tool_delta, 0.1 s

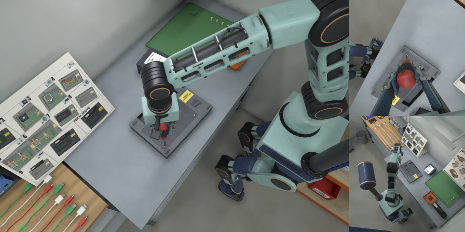R -35 692 293, 1 100 0, -99 1 -17, 31. Base. Camera 884, 0 89 45, 100 0 0

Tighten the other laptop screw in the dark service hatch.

R501499501500500558491 B500500500
